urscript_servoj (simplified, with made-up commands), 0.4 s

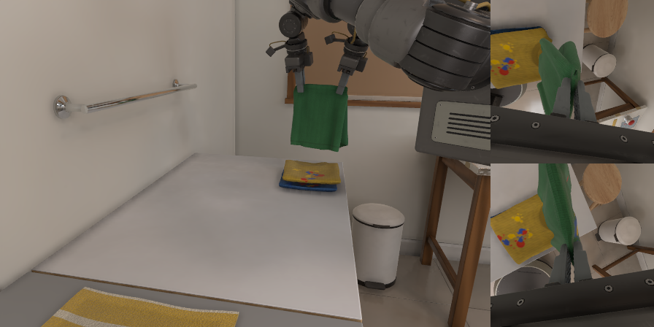R joints 133 12 -119 116 -67 10 -17, 523 -139 286, 38 -13 -92, 38 -88 28, 7. L joints 113 -12 -112 45 -64 40 1, 641 -88 287, 9 -34 -94, 37 -86 34, 7. Torso joints 652. Camera -158 840 384, 73 -62 -29, -65 -76 1
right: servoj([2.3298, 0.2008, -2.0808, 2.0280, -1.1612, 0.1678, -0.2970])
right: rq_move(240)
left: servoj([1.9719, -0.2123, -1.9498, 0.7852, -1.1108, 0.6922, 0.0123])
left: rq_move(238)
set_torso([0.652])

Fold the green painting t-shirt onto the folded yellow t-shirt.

right: servoj([2.2982, 0.2749, -2.1223, 1.9837, -1.1627, 0.0769, -0.5659])
right: rq_move(245)
left: servoj([1.9235, -0.2149, -1.8843, 0.7370, -1.0658, 0.5688, 0.1305])
left: rq_move(245)
